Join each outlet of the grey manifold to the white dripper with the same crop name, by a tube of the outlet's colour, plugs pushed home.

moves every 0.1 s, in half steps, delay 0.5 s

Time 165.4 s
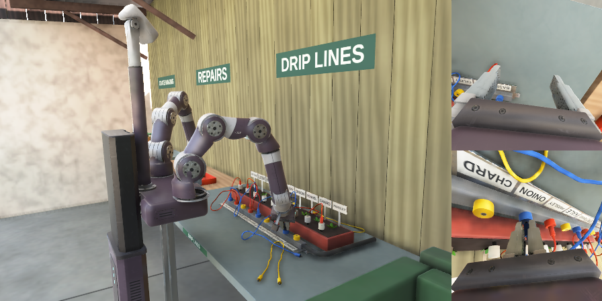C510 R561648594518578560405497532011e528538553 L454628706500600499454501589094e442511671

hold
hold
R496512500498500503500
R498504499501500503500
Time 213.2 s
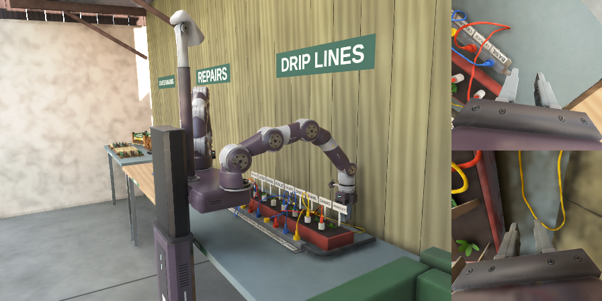C510 R629650607499600499579501562029e581546590 L470619724499598478416511553032e468506696

hold
hold
hold
R502504501
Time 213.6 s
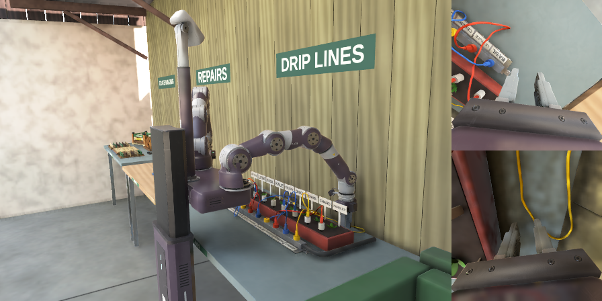C510 R629658607499600499579501562029e583552590 L470619724499598478416511553032e468506696

R504510505
R505516507
R507518508
R508516507
R504512505
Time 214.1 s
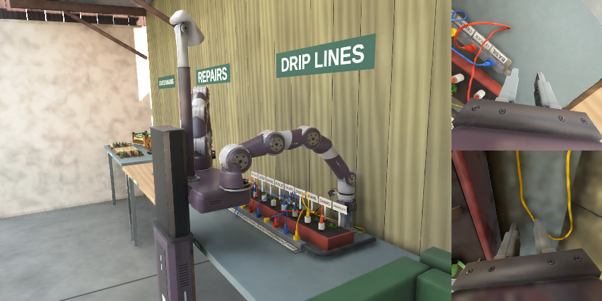C510 R629658607500600500579501562029e583552590 L470619724499598478416511553032e468506696

R502506501
hold
R500504500500500500472
hold
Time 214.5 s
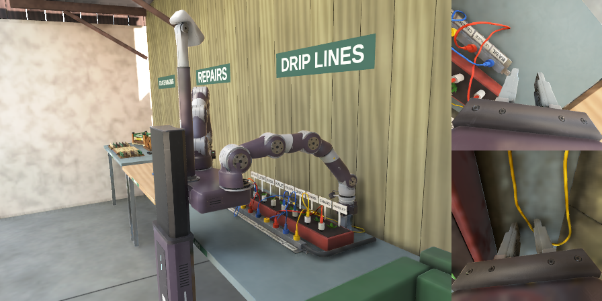C510 R631662609499600499578501562029e583557592 L470619724499598478416511553032e468506696

hold
hold
hold
hold
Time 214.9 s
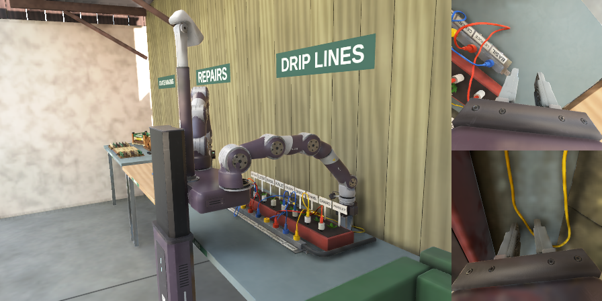C510 R631662610500600500579501562028e583559592 L470619724499598478416511553032e468506696

hold
R494488494
R493466492
R493432492
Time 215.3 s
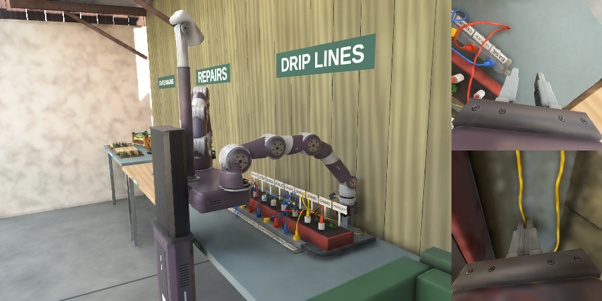C510 R631662610500600500578500562004e583559592 L470619724499598478416511553032e468506696

R490408490
R493396489501500498500
R496394491503500495500
R499394495507500488500
R501394498510500478500
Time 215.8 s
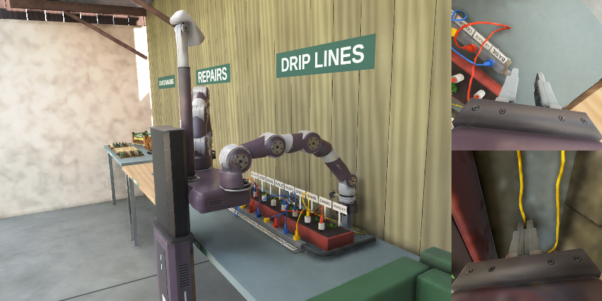C510 R631659609500600500578500562004e583555592 L470619724499598478416511553032e468506696

R500394500512500475500
R497394498512500475500
R495394497514500476500
R493394496515500474500
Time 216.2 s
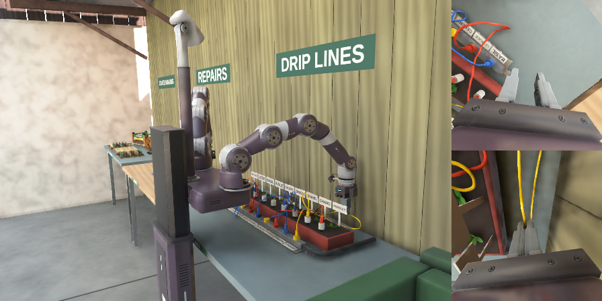C510 R630638608503600501578497562004e578536589 L470619724499598478416511553032e468506696

R492394493513500473500
R491394492512500475500
R490394494512500475500
R491394495513500473500
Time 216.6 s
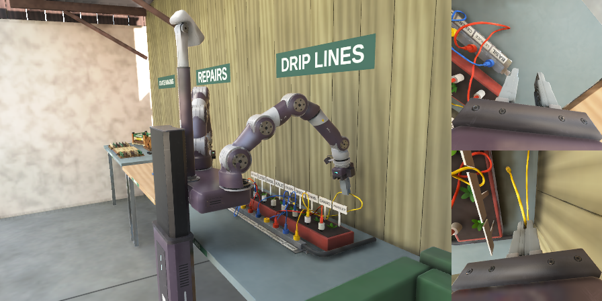C510 R630615608521597510576478561004e566516584 L470619724499598478416511553032e468506696

R491394495513500473500
R490394494512500475500
R490392494512500475500
R490392494515498474500
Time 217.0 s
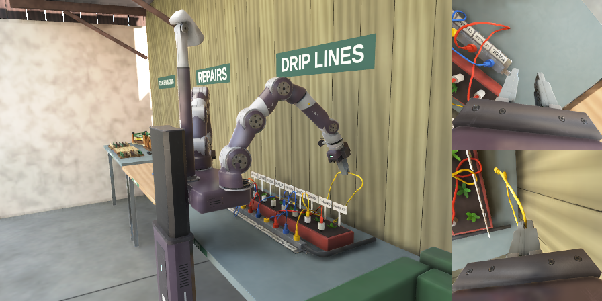C510 R628591607540589519569456557004e550501578 L470619724499598478416511553032e468506696

R490392494515498474500
R491392492513500473500
R491392492513500473500
R490392494513500473500
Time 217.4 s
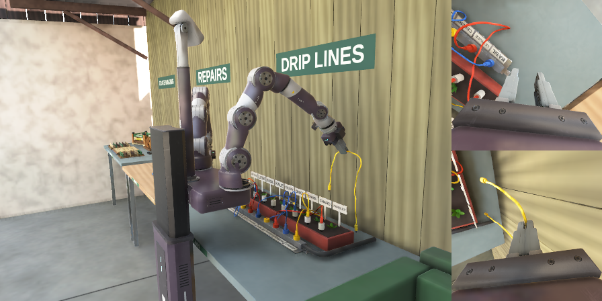C510 R626568606558577528558438552004e534492573 L470619724499598478416511553032e468506696

R490392494513500473500
R490396494512500475500e457492491
R490420494509500480500e469492494
R494448494507500488500
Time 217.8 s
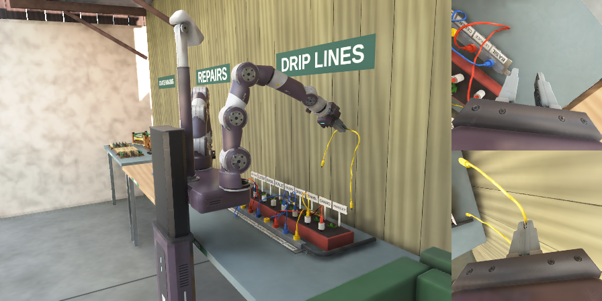C510 R624544605572560535544422545004e519488568 L470619724499598478416511553032e468506696

R499474497504500493500
hold
hold
hold
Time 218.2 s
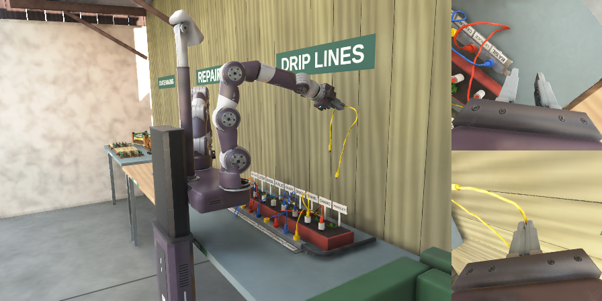C510 R621521604582541540527411537004e507487566 L470619724499598478416511553032e468506696

hold
hold
hold
hold
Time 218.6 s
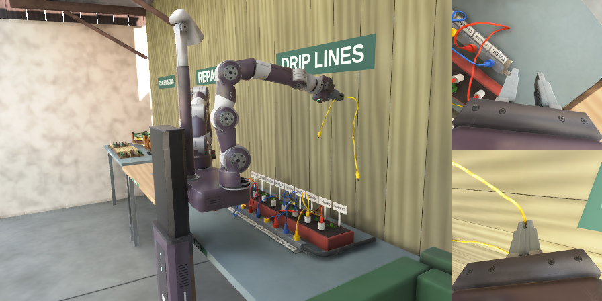C510 R620514603584535541521408534004e505487565 L470619724499598478416511553032e468506696

hold
hold
hold
hold
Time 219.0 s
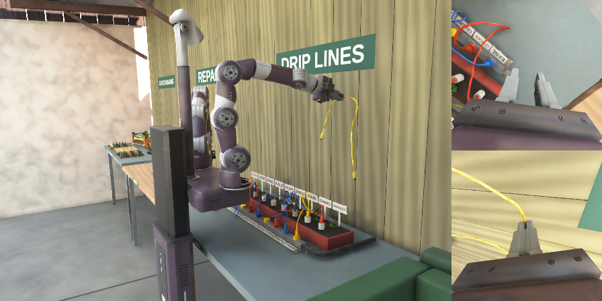C510 R620514603584535541521408534004e505487565 L470619724499598478416511553032e468506696

hold
hold
hold
hold
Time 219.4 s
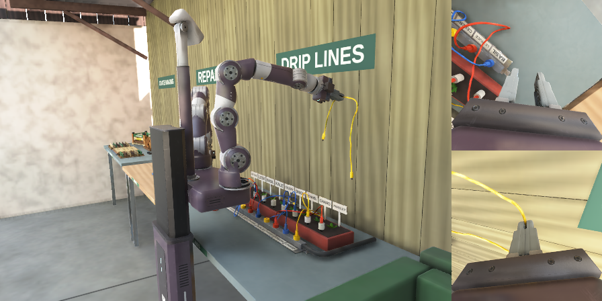C510 R620514603584535541521408534004e505487565 L470619724499598478416511553032e468506696

hold
hold
hold
hold
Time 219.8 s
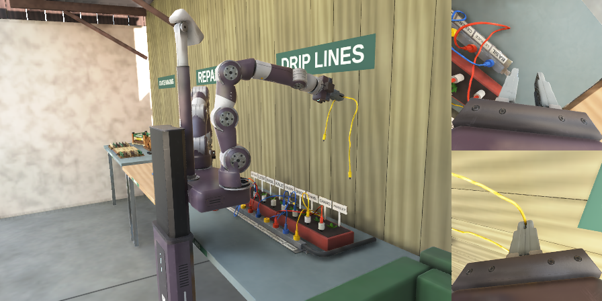C510 R620514603584535541521408534004e505487565 L470619724499598478416511553032e468506696

B495500500
B486500500
B475500501
B465501501
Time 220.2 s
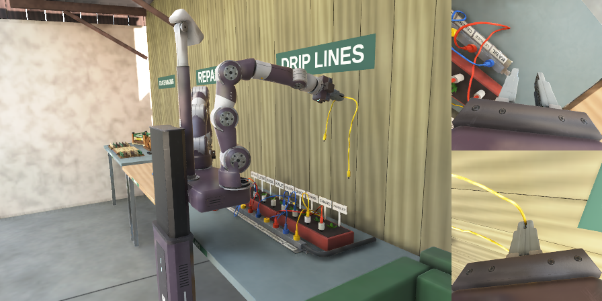C510 R620514603584535541521408534004e505487565 L470619724499598478416511553032e468506696

B456501501
B448501501
B442501502
B438501502
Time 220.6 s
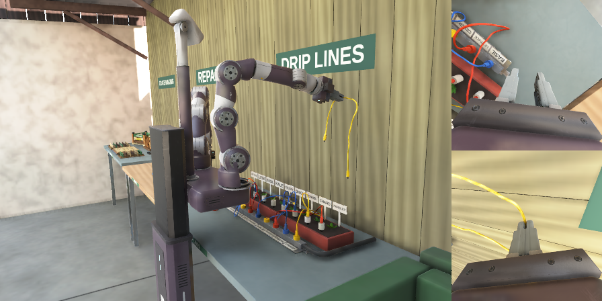C510 R620514603584535541522409534004e502487564 L468619723498597478416511553032e465506695

B435500502
B434500501
B436501501
B439501502
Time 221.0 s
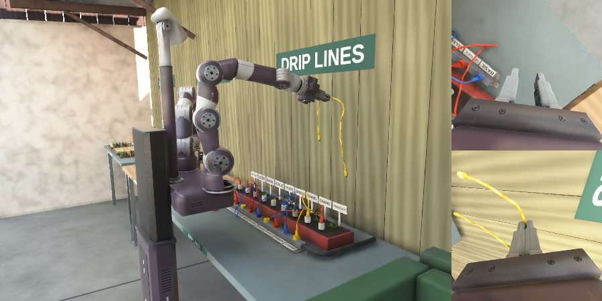C510 R601513594584535541521408534004e485487555 L450619714499598478416511552032e448506686

B443501502
B450501501
B458501501
B467500501
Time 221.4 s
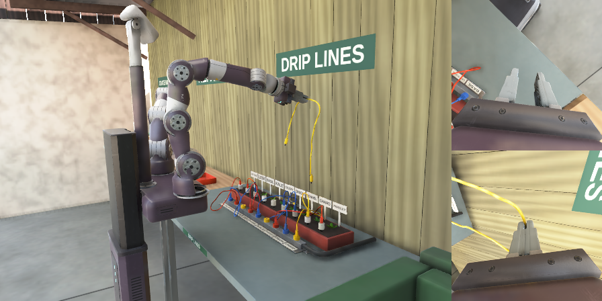C510 R576514582584535542521408534004e460487543 L424619701499598478415511552032e422506674

B476500501
B487500500
R506502501
hold
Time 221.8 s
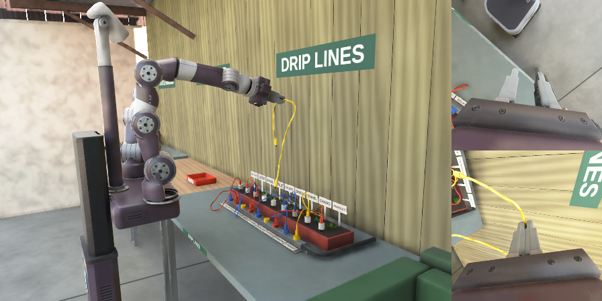C510 R552513571584534542520408534004e438487531 L400619689500598478415511552032e399506662

hold
hold
hold
hold
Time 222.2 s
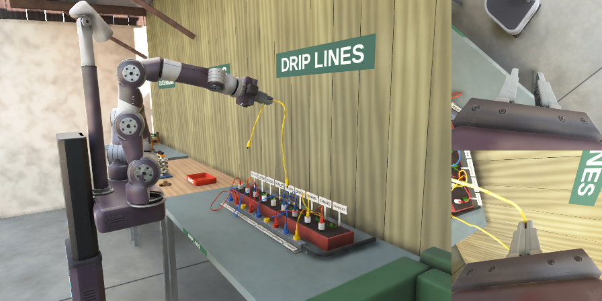C510 R542513565584534543520408534004e428487526 L390619684500598478415511551032e389506657

R495514493500502504500
R495534488499502511500
R490562481495504518500
R484586472492506526500
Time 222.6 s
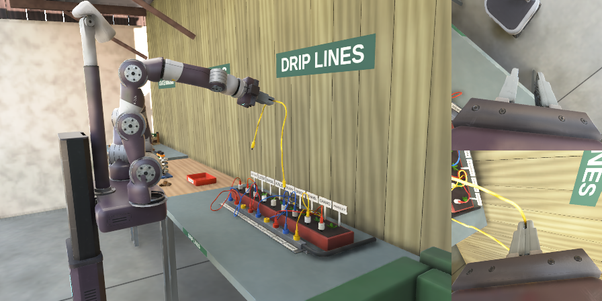C510 R544514566584535542521408534004e428487526 L391619684499598478415511551032e390506657

R478598466492506530500
R477604464493508533500
R478606466492508534500
R478604466492508534500
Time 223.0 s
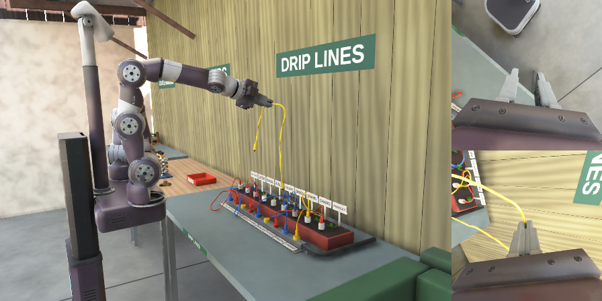C510 R542517565583538542524409534004e428487526 L391619684499598478415511551032e389506657

R477604464493508533500e536496505
R476604466491506532500e545496505 Le502498501
R476602466491506532500
R474602469491508532500
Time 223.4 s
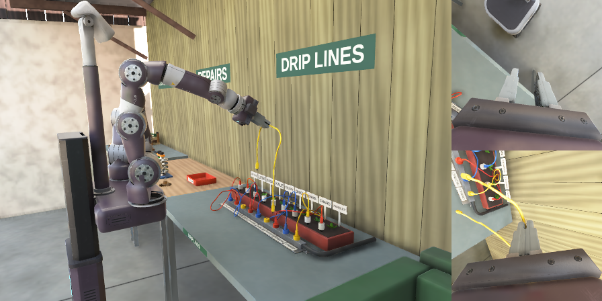C510 R538538559574557535544419538004e430486527 L391619684499598478415511551032e389506657

R475598479492506530500
R474594492491504527500
R473590510491504525500
R473586526490502522500
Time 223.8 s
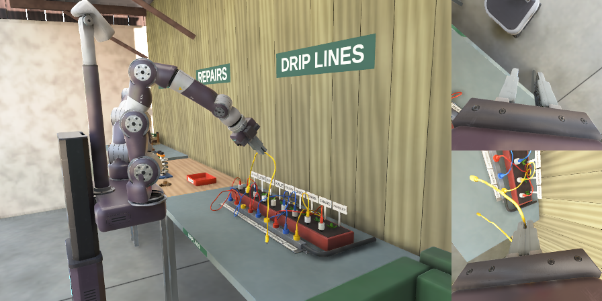C510 R533561552559576528565435539004e438486528 L391619684499598478415511551032e389506657

R474584533491500520500
R475584536491500520500
R475582536492500518500
R476582534492500518500
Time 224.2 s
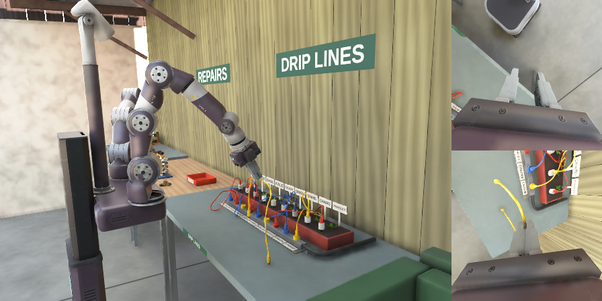C510 R528584548541589520580454540004e451488529 L391619684499598478415511551032e389506657

R476580534492500518500
R475578536493500517500
R475570536495500513500
R476564537498500508500
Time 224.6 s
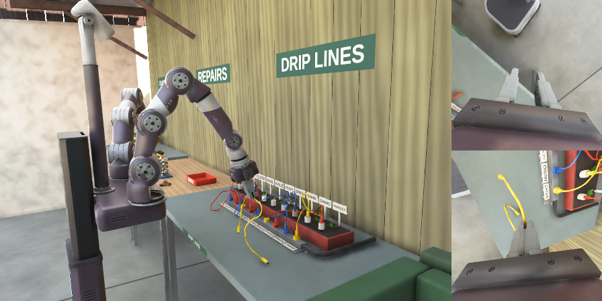C510 R522603555526596512586472542004e466494536 L391619684499598478415511551032e389506657

R476558537499500506500
R478554538500500504500
R478556538501500503500
R478556538501500503500
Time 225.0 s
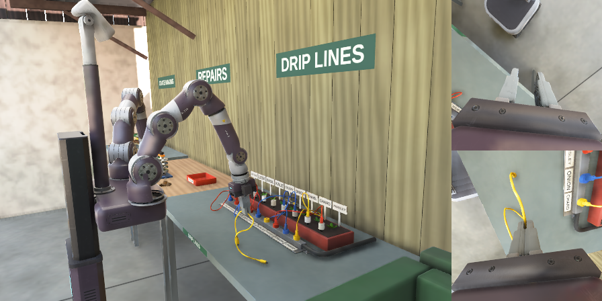C510 R517622563512599505589487544004e478505546 L391619684499598478415511551032e389506657

R478554538500500504500
R478554538
R479554536499500502500
R479554536498500503500
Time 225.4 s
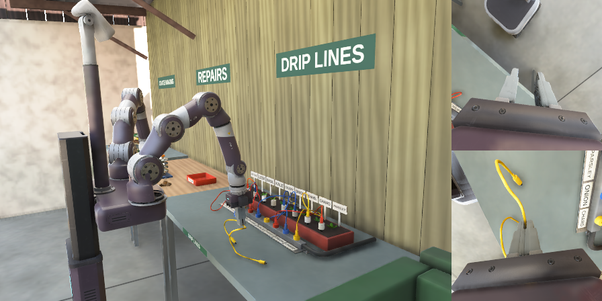C510 R512636572506600502590494544004e484515556 L391619684499598478415511551032e389506657

R479554536500500504500
R483550534501500503500
R488536525
R491520516502500501528
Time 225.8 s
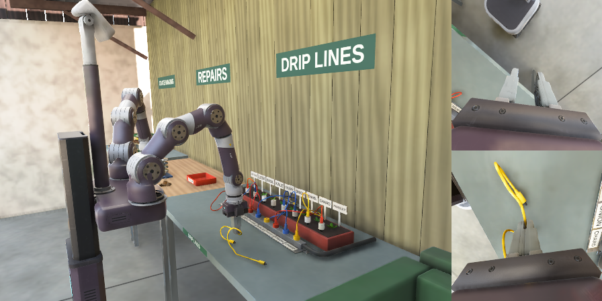C510 R507649581503600501590497544004e487526566 L391619684499598478415511551032e389506657

R493510508
hold
R507512504
R505508503
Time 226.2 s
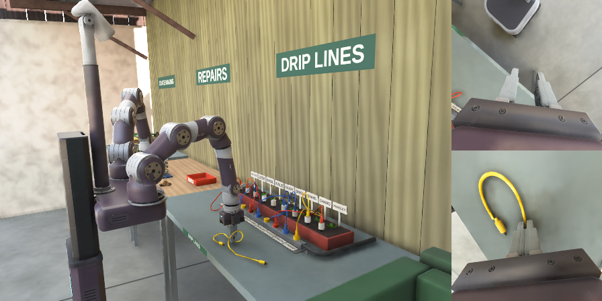C510 R503661589500600499590500544004e487538574 L391619684499598478415511551032e389506657

R505494503
R505474503
R503446499
R499428497
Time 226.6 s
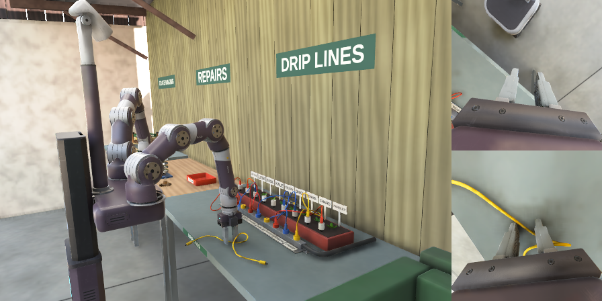C510 R501662591500600500590500544031e486539576 L390619684500598478415511551032e389506657

R498434496
R498452496
R499476497
hold
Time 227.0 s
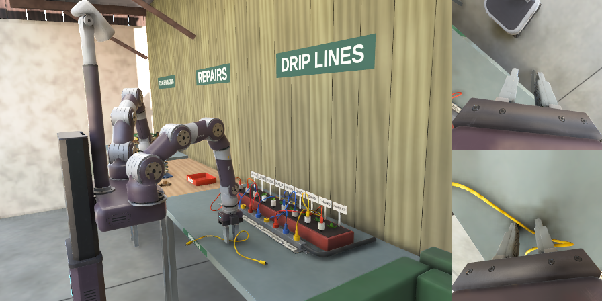C510 R502660592500600500590500544032e485537576 L391619684499598478415511551032e389506657

hold
hold
hold
hold
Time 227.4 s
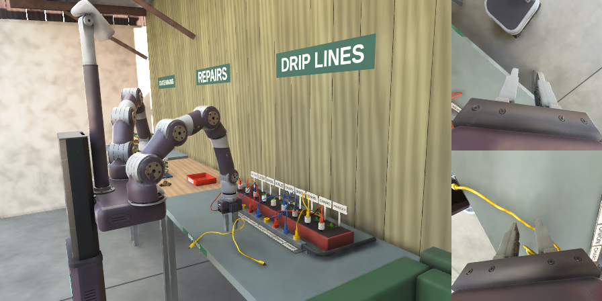C510 R501647591500600500590500544032e482526572 L391619684499598478415511551032e389505657

hold
hold
hold
hold
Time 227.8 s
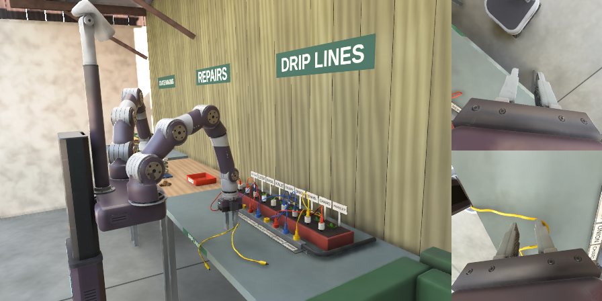C510 R502646592500600500590500544032e481525572 L391619684499598478415511551032e389506657

hold
hold
hold
hold
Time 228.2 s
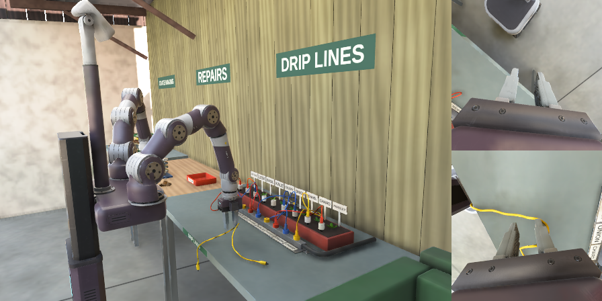C510 R502646592500600500590500544032e481525572 L391619684499598478415511551032e389506657

hold
hold
hold
hold
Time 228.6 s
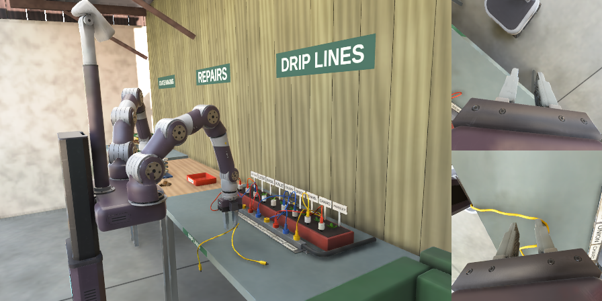C510 R502646592500600500590500544032e481525572 L391619684499598478415511551032e389506657

hold
hold
R498496496500490500500
R496494495500478500500
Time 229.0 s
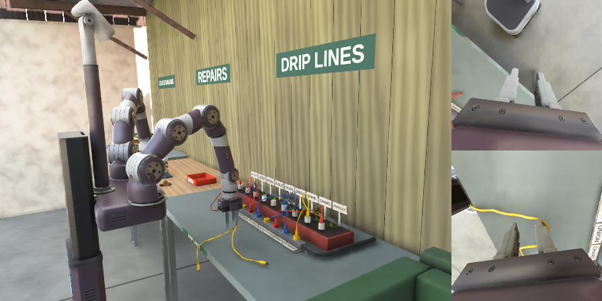C510 R502646592500600500590500544032e481526572 L391619684499598478415511551032e389506657

R491494495500468500500
R487494495500464500500
R482494495500464500500
R479496493500462500500
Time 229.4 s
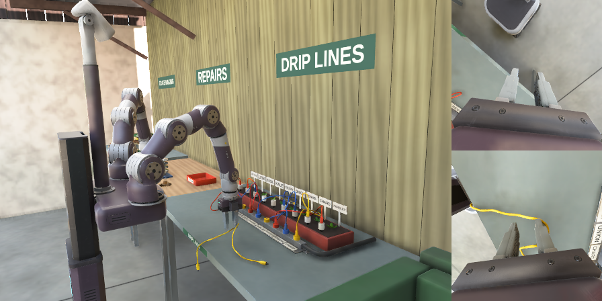C510 R502646592500600500590500544032e481526572 L391619684499598478415511551032e389506657

R475500491500462500500
R474502492502464501515
R473504491501464503500
R473508491500464500500
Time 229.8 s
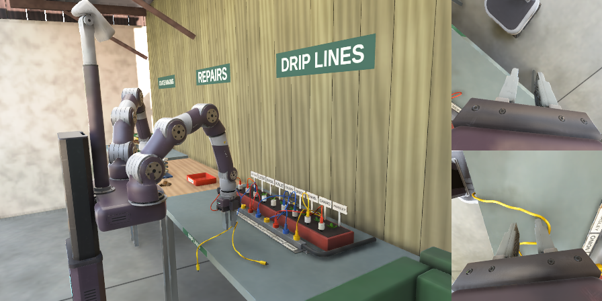C510 R500645591500600499578500563032e480524572 L391619684499598478415511551032e389506657

R474510492500464500500
R477512492500462500500
R478516490500462500500
R480518491502464501500
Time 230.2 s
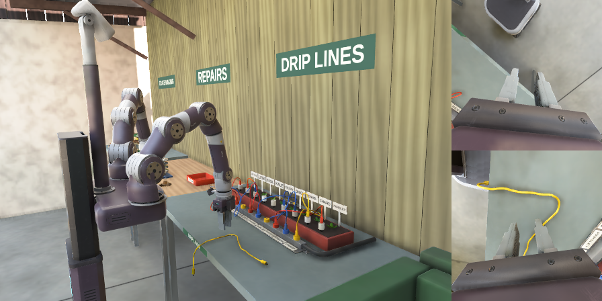C510 R495645590500600500557500582033e478523572 L391619684499598478415511551032e389506657

R483522493501464503500
R486526492499464502500
R492522493500470500500
R496516495501480498500
